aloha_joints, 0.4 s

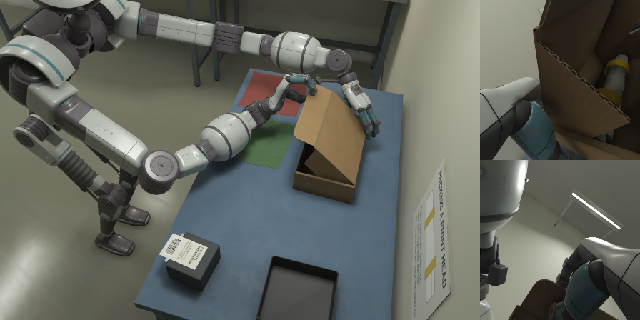R joints 94 13 -81 80 -74 -74 108, 921 124 1094, 99 -1 14, -14 1 99, 9, tips 21 18 154, 29 46 134, 7 48 131. L joints 106 21 -58 35 96 -49 -50, 1089 174 916, 26 -17 -95, -66 69 -30, 105, tips 21 5 154, 29 -121 155, 6 -121 154. Torso joints 386. Base. Camera 998 -1006 1939, -20 65 -74, 96 29 0
[1.849, 0.359, -1.013, 0.615, 1.674, -0.854, -0.868, 0.89, 0.021, 0.005, 0.154, 0.029, -0.121, 0.155, 0.006, -0.121, 0.154, 1.640, 0.226, -1.407, 1.404, -1.297, -1.300, 1.891, 0.08, 0.021, 0.018, 0.154, 0.029, 0.046, 0.134, 0.007, 0.048, 0.131, 0.386, 0.000, 0.000, 0.000]

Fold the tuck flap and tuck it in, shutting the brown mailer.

[1.849, 0.358, -1.013, 0.612, 1.675, -0.854, -0.871, 0.88, 0.021, 0.005, 0.154, 0.030, -0.120, 0.154, 0.006, -0.121, 0.154, 1.630, 0.217, -1.407, 1.387, -1.306, -1.310, 1.894, 0.00, 0.022, 0.030, 0.153, 0.029, 0.039, 0.126, 0.009, 0.046, 0.126, 0.386, 0.000, 0.000, 0.000]
